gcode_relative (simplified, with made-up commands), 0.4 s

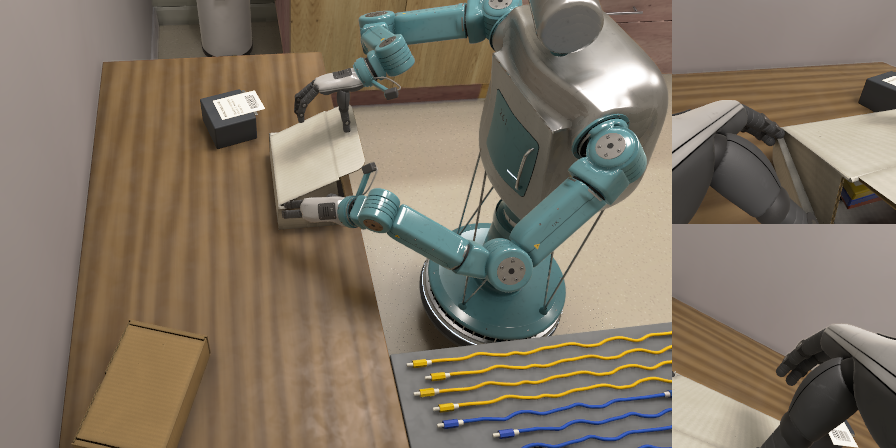R 607 -116 981, 41 14 -90, 89 -29 36, 92, tips 14 -27 116, 21 79 125, 4 80 126. L 652 25 864, -10 -67 -73, -99 13 2, 96, tips 15 15 122, 21 -104 124, 4 -106 125. Base. Camera 948 870 1940, -24 -57 -79, -95 32 6

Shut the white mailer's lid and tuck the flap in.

T1 G91 G1 X-28.1 Y3.1 Z-65.9 A-1.4 B-6.8 C-1.9 S96.0
T1 M100 (thumb) 1.9 -3.8 -3.9
T2 G91 G1 X0.0 Y0.0 Z0.0 A0.0 B0.0 C0.0 S88.6
T2 M100 (thumb) -0.7 0.3 -0.3
